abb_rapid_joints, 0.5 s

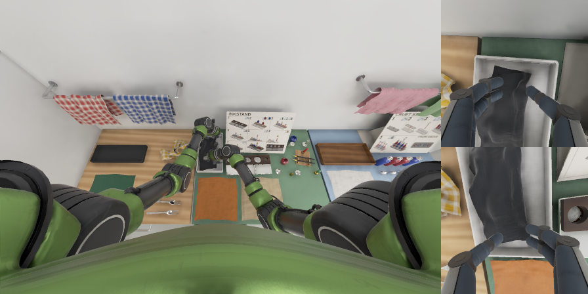R joints -26 0 86 45 -61 100, 455 52 73, 15 15 -98, 0 -99 -16, 37, tips 0 -28 145, 12 27 146, -12 27 146. L joints -14 23 59 30 -65 88, 635 60 72, 25 15 -96, 0 -99 -16, 38, tips 0 28 146, 12 -27 147, -12 -27 147. Torso joints 773. Base. Head 0 63. Camera 98 0 959, 46 0 -89, 0 -100 0
T_ROB_R: MoveAbsJ [-26.4,0.2,86.1,45.2,-61.2,100.4], vmax, fine, tool0;
T_ROB_R: g_MoveTo 37.1;
T_ROB_R: Set_thumb [0.0,-27.5,145.3];
T_ROB_R: Set_index [11.5,26.8,146.3];
T_ROB_R: Set_middle [-11.5,26.7,146.4];
T_ROB_L: MoveAbsJ [-14.0,22.7,59.1,30.4,-64.7,88.5], vmax, fine, tool0;
T_ROB_L: g_MoveTo 37.5;
T_ROB_L: Set_thumb [0.0,27.9,145.6];
T_ROB_L: Set_index [11.5,-26.7,146.5];
T_ROB_L: Set_middle [-11.5,-26.8,146.6];
Set_torso [773.4];
Set_base [0.0,0.0,0.0];
Set_head [0.1,62.7];

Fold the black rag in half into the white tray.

T_ROB_R: MoveAbsJ [-34.3,0.9,95.9,31.1,-67.8,117.0], vmax, fine, tool0;
T_ROB_R: g_MoveTo 37.7;
T_ROB_R: Set_thumb [0.0,-28.1,145.5];
T_ROB_R: Set_index [11.5,27.8,146.7];
T_ROB_R: Set_middle [-11.5,26.8,146.3];
T_ROB_L: MoveAbsJ [-9.4,16.5,75.8,37.4,-75.0,89.4], vmax, fine, tool0;
T_ROB_L: Set_thumb [0.0,28.0,145.6];
T_ROB_L: Set_index [11.5,-26.9,146.2];
T_ROB_L: Set_middle [-11.5,-27.3,146.4];
Set_base [0.0,-0.1,0.0];
